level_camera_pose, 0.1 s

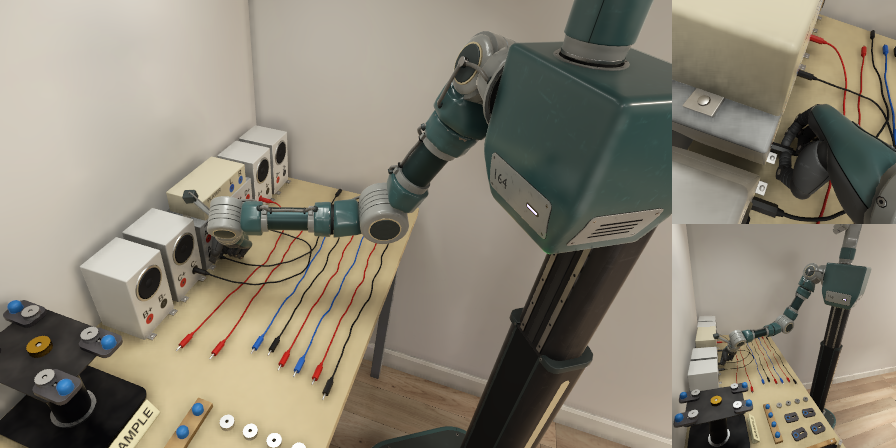R -259 749 836, -44 90 -5, 37 23 90, 0, tips 14 36 106, 19 57 109, 6 45 63, -10 43 56, -22 42 51. Base. Camera 776, 3 60 80, 100 -4 0
R435687459456590495537523590000t500500500i500500500m500500500r500500500l500500500 B500500500

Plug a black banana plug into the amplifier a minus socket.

R436687459457590495537523590000t500499500i500501500r500500501
